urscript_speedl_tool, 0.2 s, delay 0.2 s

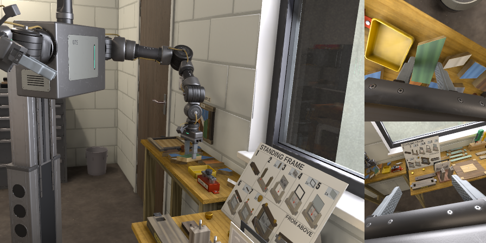R -313 77 825, 84 50 23, 30 -7 -95, 110. L 63 490 1539, 0 100 0, -58 0 82, 44. Base. Camera 558, 1 21 98, 100 -5 0

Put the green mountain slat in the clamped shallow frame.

speedl(in_tool([0.000, 0.000, 0.000, 0.00, 0.00, 0.00]), a=5) # right
rq_move(0) # right
speedl(in_tool([0.000, -0.003, 0.002, -0.01, 0.01, -1.99]), a=5) # left
rq_move(175) # left
set_base([0.000, 0.000, 0.00])
